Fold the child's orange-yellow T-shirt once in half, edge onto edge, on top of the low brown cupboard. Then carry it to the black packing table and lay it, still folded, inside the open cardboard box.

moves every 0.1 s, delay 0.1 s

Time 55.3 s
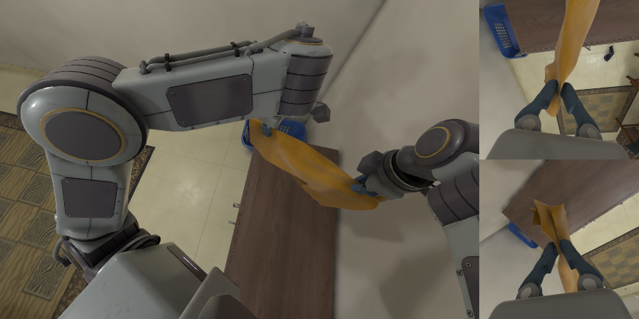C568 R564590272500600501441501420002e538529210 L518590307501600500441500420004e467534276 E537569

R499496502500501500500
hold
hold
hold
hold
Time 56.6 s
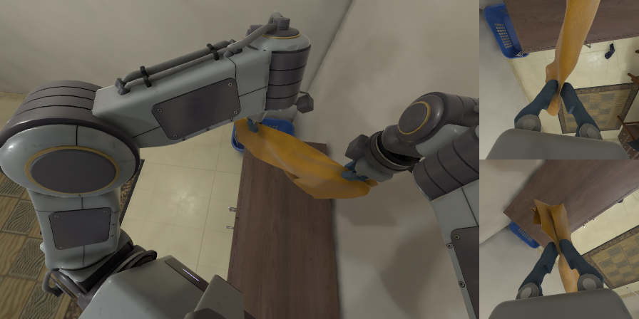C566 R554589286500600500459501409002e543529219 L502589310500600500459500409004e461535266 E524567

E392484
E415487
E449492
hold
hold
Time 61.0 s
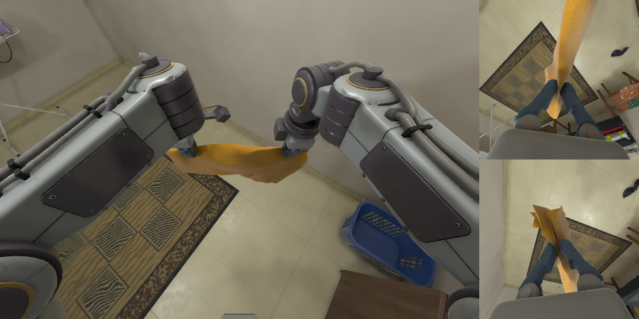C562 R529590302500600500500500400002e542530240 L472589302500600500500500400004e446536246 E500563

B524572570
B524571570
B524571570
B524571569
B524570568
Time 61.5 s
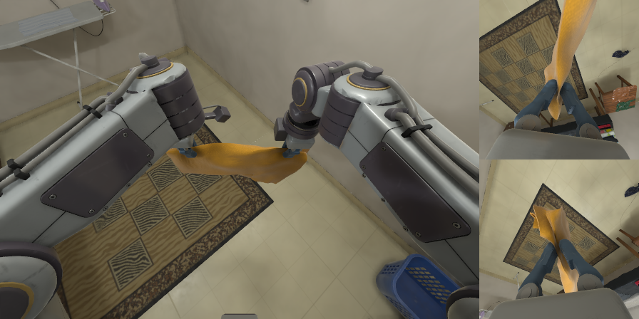C562 R529589302500600500500500400002e542530240 L472589302500600500500500400004e447536246 E500563

B523569568
B523569567
B523568565
B522566564
B522564563
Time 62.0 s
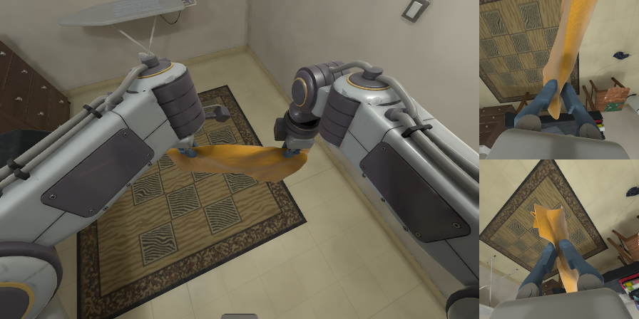C562 R529589302500600500500500400002e542530239 L472589303500600500500500400004e447536246 E500563

B522562562
B521561560
B520559558
B520557556
B519555554
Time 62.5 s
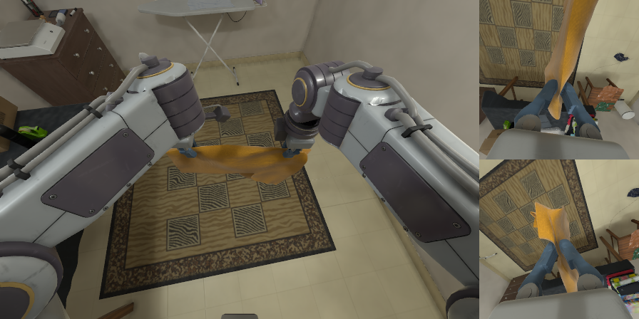C562 R529590302500600500500500400002e543530239 L472589302500600500500500400004e448536246 E500563

B519553552
B518550549
B517548547
B516545545
B516543542
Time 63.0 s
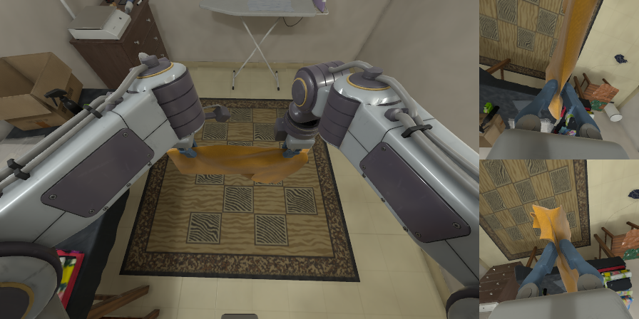C562 R529590302500600500500500400002e544530239 L472589302500600500500500400004e449536246 E500563

B515540539
B514537536
B513534534
B512531531
B510528528
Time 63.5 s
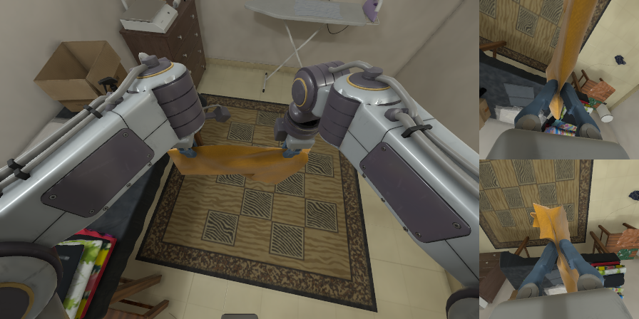C562 R529590302500600501500501400002e545530238 L472589302500600500500500400004e450536246 E500563

B509525524
B508521521
B507518518
B506515515
B505512512
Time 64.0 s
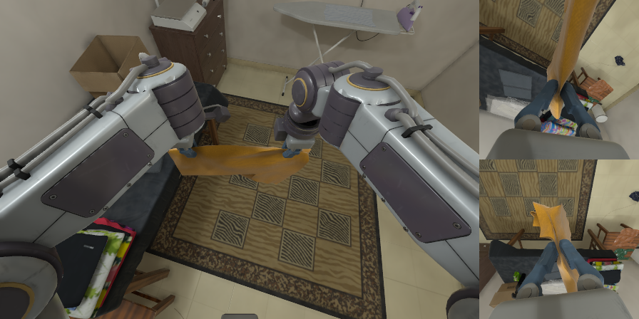C562 R529590302500600501500501400002e546530237 L472589302500600500500500400004e451536246 E500563

B504509509
B502505505
hold
hold
hold
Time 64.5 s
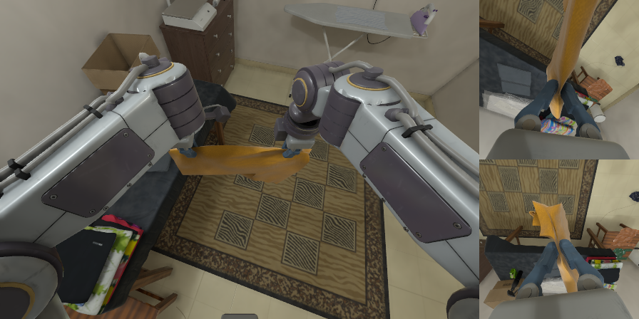C562 R529590302500600501500501400002e547530237 L472589302500600500500500400004e452536246 E500563

hold
hold
B501500501
B503498502
B506496504
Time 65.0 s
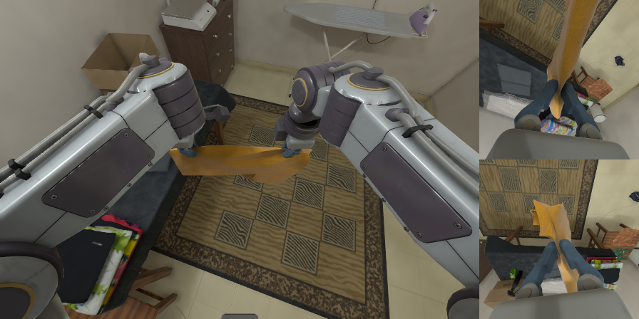C562 R529590302500600501500501400002e547530237 L472589302500600500500500400004e452536246 E500563

B510495507
B514493509
B517491511
B520489513
B523487516
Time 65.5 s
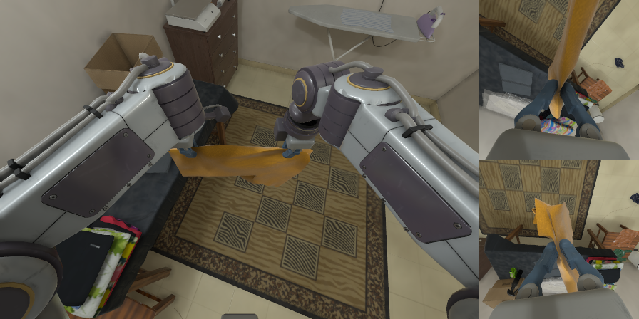C562 R529590302500600501500501400002e547530238 L472589302500600500500500400004e452536247 E500563

B526486518
B529484520
B533483522
B536481524
B538480526
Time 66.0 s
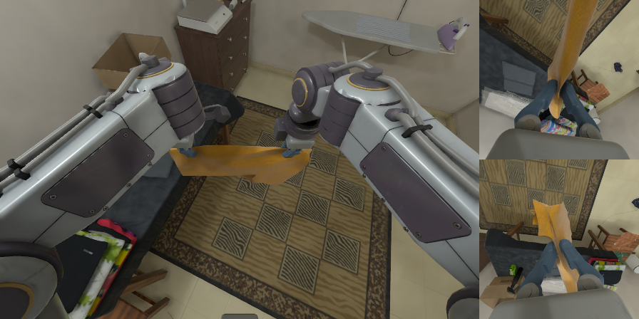C562 R529590302500600501500501400002e548530239 L472589302500600500500500400004e452536247 E500563

B541478528
B544477529
B547476531
B549475533
B551474535
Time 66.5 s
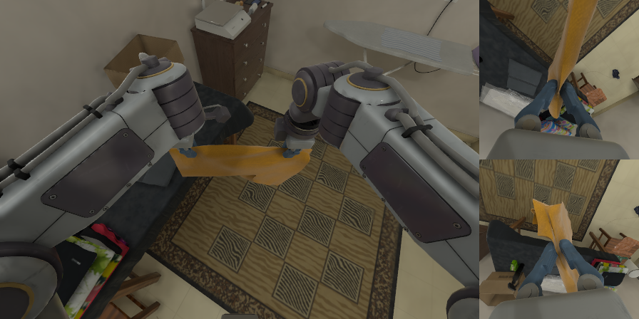C562 R529590302500600501500501400002e548530240 L472589302500600500500500400004e453536248 E500563

B553472536
B555471537
B557470538
B559470539
B561469541
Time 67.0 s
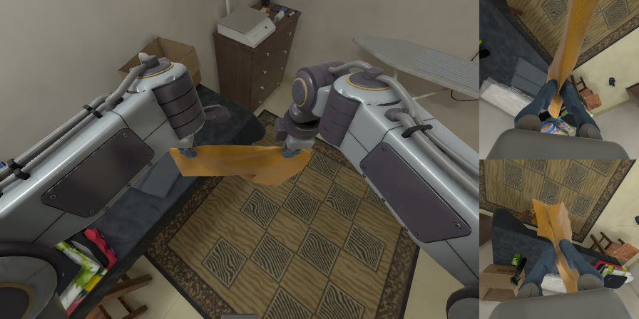C562 R529590302500600500500501400002e548530241 L472589302500600500500500400004e453536248 E500563

B563469542
B564468542
B564467543
B565467544
B566467544
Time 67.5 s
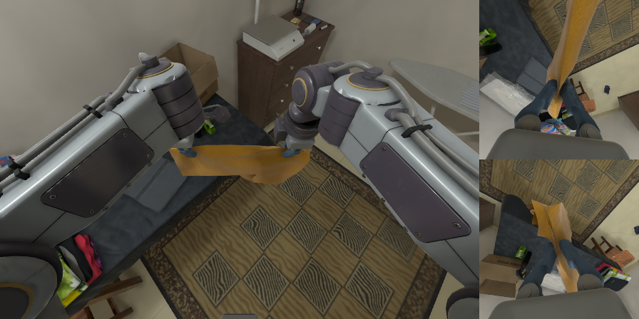C562 R529590302500600500500500400002e548530241 L472589302500600500500500400004e453536249 E500563

B567466544
B567466545
B568466545
B568466545
B567466545
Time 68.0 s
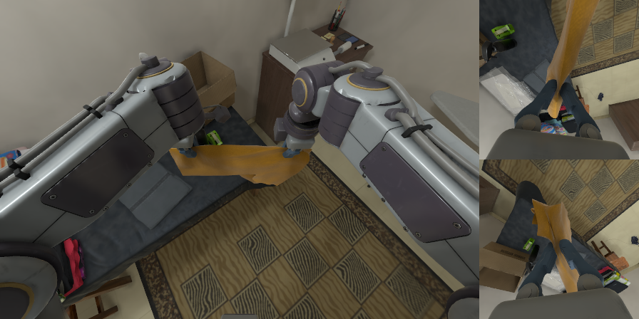C562 R529590302500600500500500400002e548530241 L472589302500600500500500400004e453536249 E500563

B566466545
B566466545
B566467544
B565467543
B564467542
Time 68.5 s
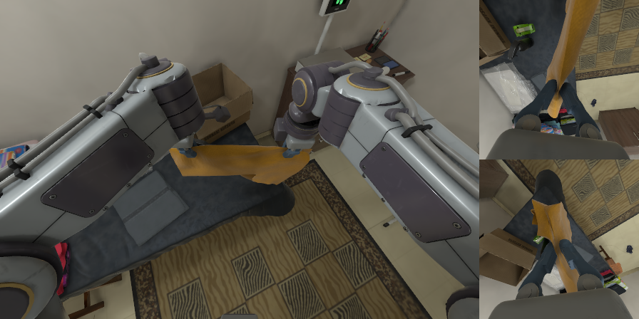C562 R529590302500600501500501400002e548530241 L472589302500600500500500400004e453536248 E500563

B563468542
B562469541
B560470540
B558470539
B556471538
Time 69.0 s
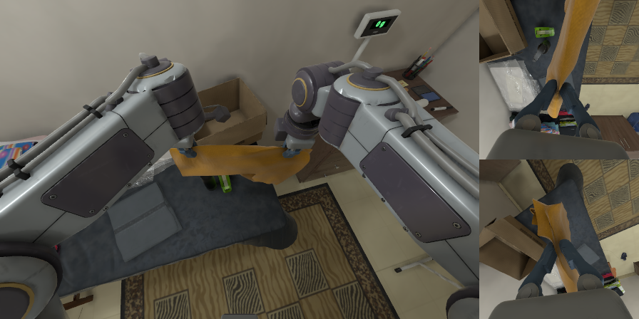C562 R529590302500600501500501400002e548530241 L472589302500600500500500400004e453536248 E500563

B554472536
B552473535
B550474534
B547476532
B545477530
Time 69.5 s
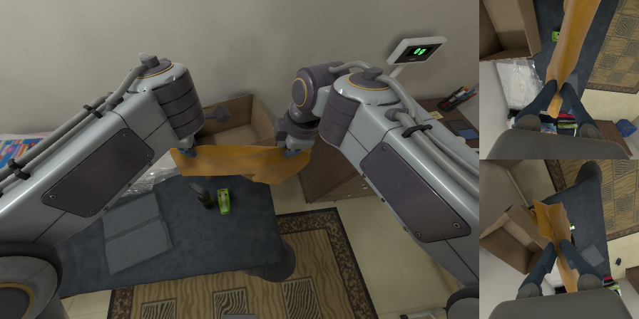C562 R529590302500600501500501400002e548530240 L472589302500600500500500400004e452536248 E500563

B542478528
B539479526
B536481525
B534482523
B531483521
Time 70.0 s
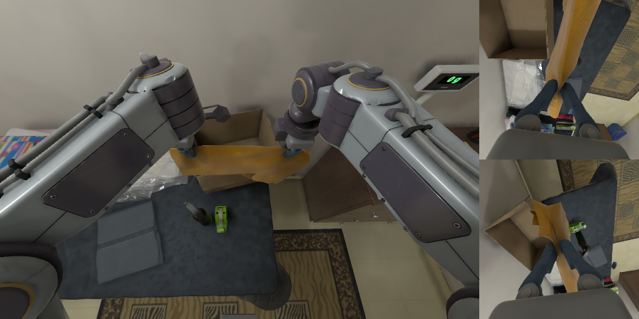C562 R529590302500600501500501400002e548530239 L472589302500600500500500400004e452536247 E500563

B528485518
B524487516
B521489514
B518490512
B514492510
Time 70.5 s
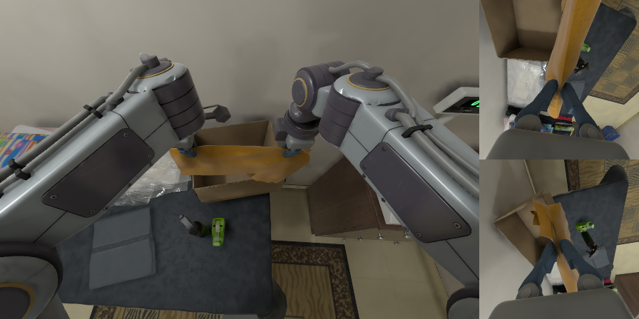C562 R529590302500600501500501400002e547530238 L472589302500600500500500400004e452536246 E500563

B511494508
B508496506
B504498503
hold
hold
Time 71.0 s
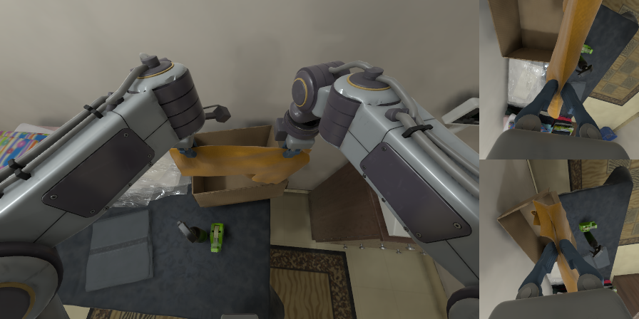C562 R529590302500600501500501400002e547530237 L472589302500600500500500400004e452536246 E500563

hold
hold
hold
hold
hold
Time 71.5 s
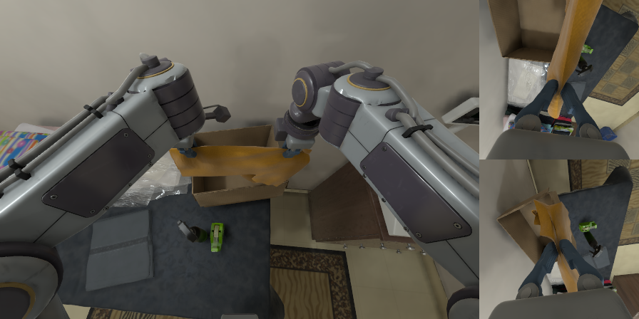C562 R529590302500600501500501400002e547530237 L472589302500600500500500400004e452536246 E500563

hold
hold
hold
hold
hold
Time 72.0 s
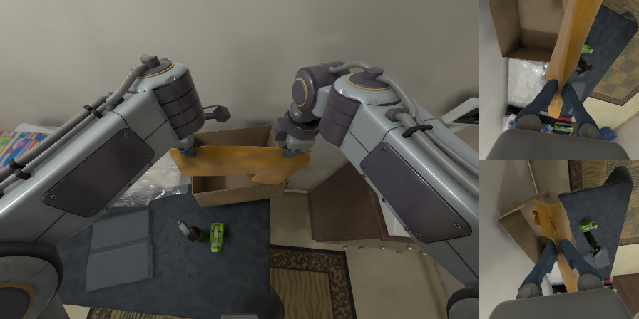C562 R529590302500600501500501400002e547530237 L472589302500600500500500400004e452536246 E500563

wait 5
R500501505502500500500 L500501504503500500500
R499502511505499500500 L499503509506499500500
R499505520510498500500 L499505516510498500500
R498506527514497500500 L498506521514497500500
R498508534518496501500 L498507526518496501500
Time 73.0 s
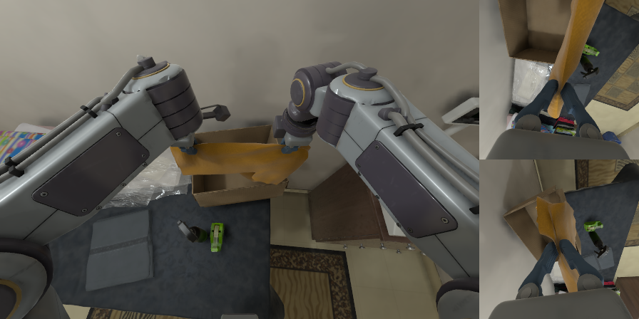C562 R529591308500599510502510401002e546531238 L471591307499599510502510401004e448536247 E500563

R498508539520496501500 L498508530520496501500
R497509542522495501500 L498509533522495501500
R497508542523495501500 L498508533522495501500
R497508541522495502500 L497508532522495501500
R497507539521496502500 L498507530521496501500
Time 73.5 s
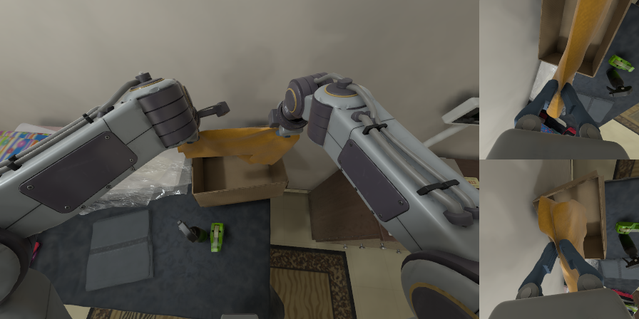C562 R527595326496591540508540409002e543534242 L470595321495591540508541409004e442538250 E500563

R498507534519497502500 L498506527519497501500
R498506529516497501500 L499505522516497502500
R498504522513497501500 L499504517512498502500
R498503516509498501500 L500503512509498501500
R499501509 L499502507
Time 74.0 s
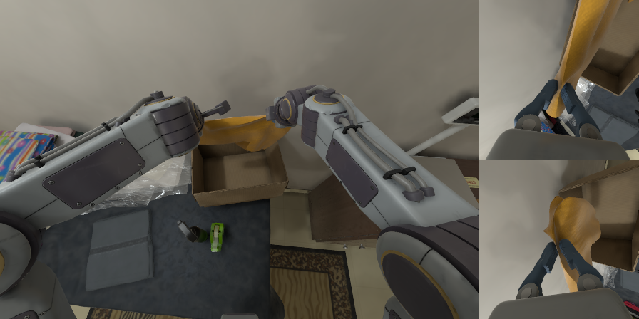C562 R526597339492580559511560421002e543538246 L470597331491580559511560421004e442541252 E500563

hold
R500500501501500500500
hold
hold
hold
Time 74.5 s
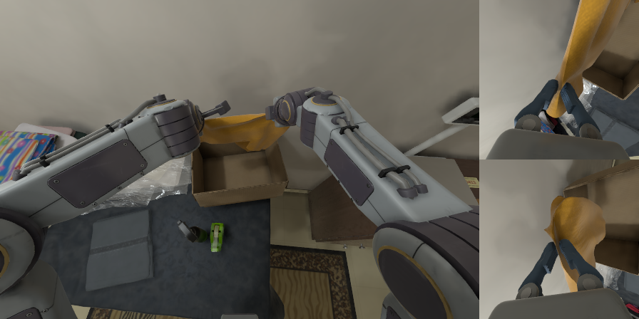C562 R526598340492579561511562422002e543538247 L469598331491579561511561422004e441541252 E500563

R500501500 L500501500
R500507500e498507499 L500507500e500507500
R500516500e498516499 L500516500e500516500
R500525500e499523500 L500525500e500524501
R501530500e500526501 L500530500e499527502
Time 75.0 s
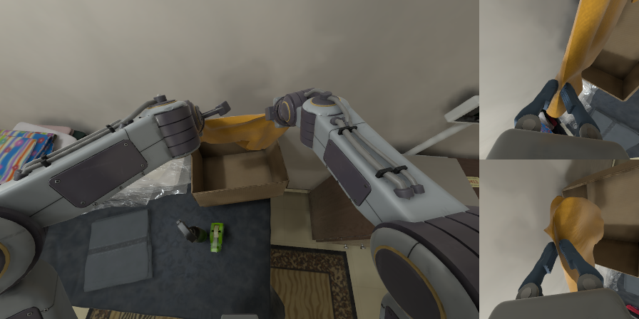C562 R526598340492579561511562422002e542538247 L469598331491579561511561422004e441541252 E500563

R500530500e500526501 L500530500e499527502
R500526500e500525500 L500526500e500525500
R500524500e500524500 L501525500e500525500
R500522500e500524499 L500523500e500524499
R500523500e500524499 L500523500e500524499
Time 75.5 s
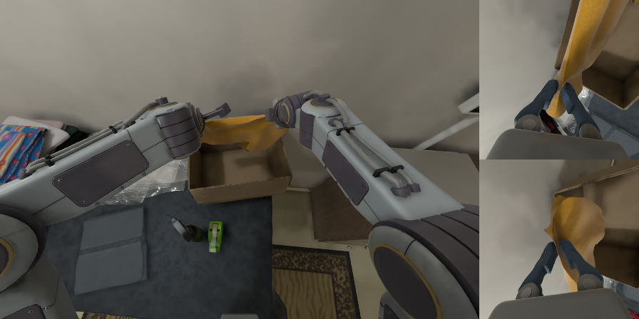C562 R526599340492579561511562422002e542538247 L469600332491579561511561422004e441542253 E500563

R500519500e500523498 L500519500e500523498
R500512500e501517498 L500512500e501517498
Re501508499
hold
hold
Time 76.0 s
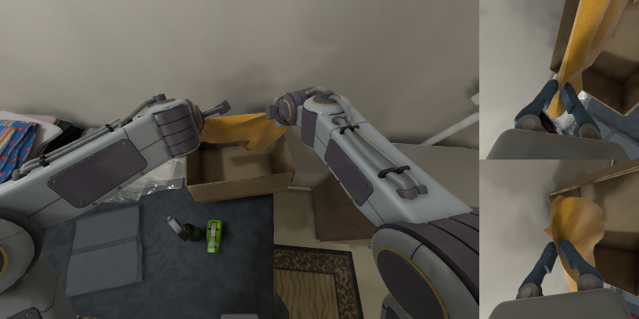C562 R526597340492579561511562422002e542538247 L469597331491579561511561422004e441541252 E500563

hold
hold
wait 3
R499504506503500501500 L499503506503500501500
R498508513506500501500 L498507513506500501500
R497514523509500501500 L497514523509500501500
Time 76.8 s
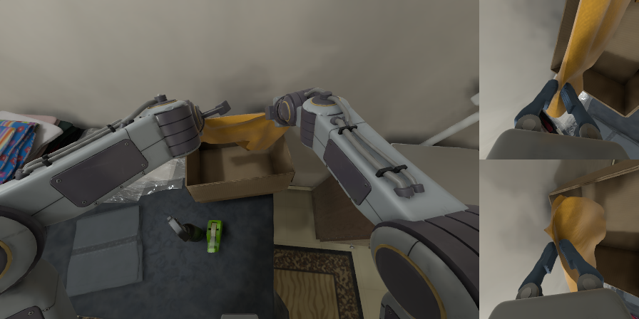C562 R526599341491577563510564424002e542539248 L469599333491577563511564424004e442542253 E500563

R496519530512500501500 L496519530512500501500
R495527536512500502500 L495527536512500502500
R494534538511500502500 L494534538512500502500
R495539539510500501500 L494539539510500501500
R495542538509500501500 L494542538509501501500
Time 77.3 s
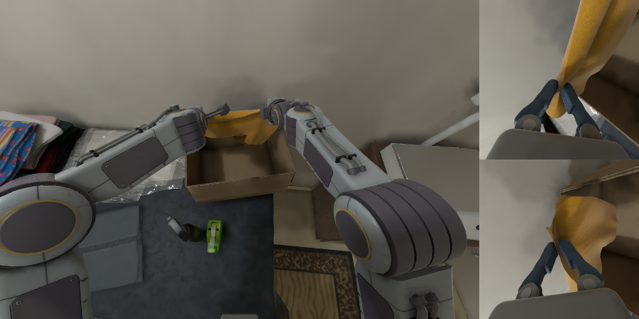C562 R524611357490566574509575434002e541553260 L467611349489566574509575435004e445553261 E500563

R495546530508500501500 L496546531507501501500
R497551520 L497551520505500501500
R499554507502500500500 L499555506501500500500
R500556496498500500500 L500556495497500499500
R502555484491500499500 L502555484491500498500
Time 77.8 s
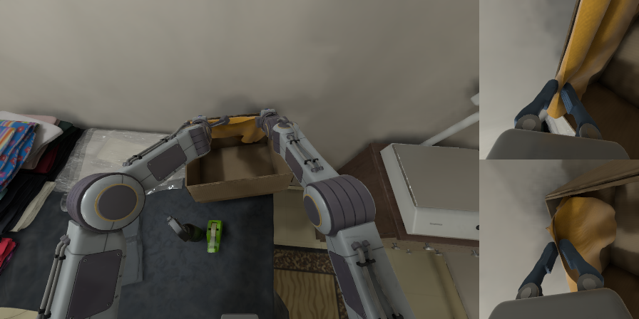C562 R523634365489562578508579439002e540574268 L466634357489562577508578438004e448570268 E500563

R503554476486500498500 L503554476486500498500
R504554475482500497500 L503555475483500497500
R503554476481500497500 L503554477481500497500
R504548470479500497500 L504548470480500497500
R506540460478500497500 L506539460478500497500
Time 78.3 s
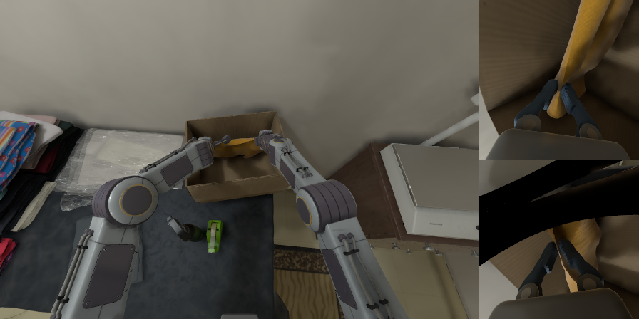C562 R524658354492580559511560421002e541584269 L467658346491580559511560421004e449580270 E500563

R507533452477500497500e497491498 L507532452477500497500
R507528449477500497500 L507528450477500497500
R507525453477500497500 L506526453477500497500
R506524457477500497500 L506524457477500497500
R505522464478500497500 L505522463478500497500
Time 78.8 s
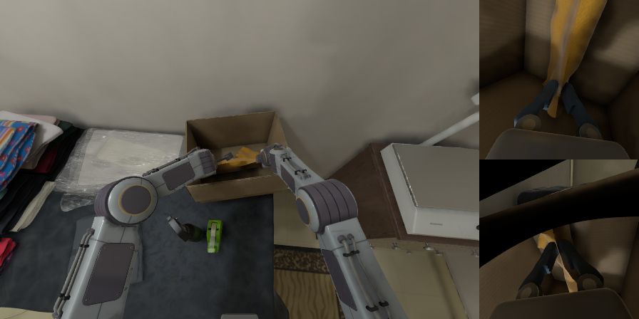C562 R527671333496596529513529405002e540581269 L470671325496596529513529405004e447581271 E500563

R504520468480500497500 L504520468479500497500
R504517473482500498500 L504517473482500497500
R504515476484500498500 L503515476484500498500
R503513480486500498500 L503513480487500498500
R502511483489500498500 L502511482489500498500
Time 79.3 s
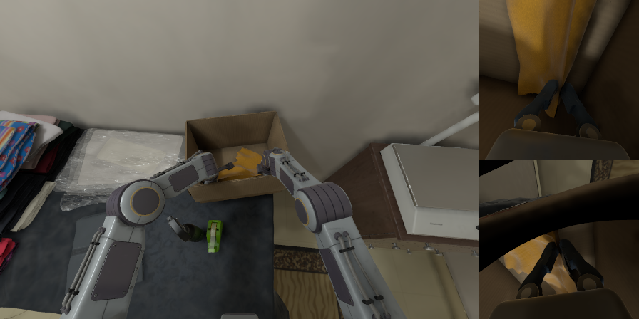C562 R529679321500600502514502401002e541587269 L472679313500600502514502401004e449587271 E500563

R502509486491500499500 L502508486491499499500
R501506489493500499500 L501507490493500499500
L501504494495500500500
R500501497 L500502498498500500500
L500500499
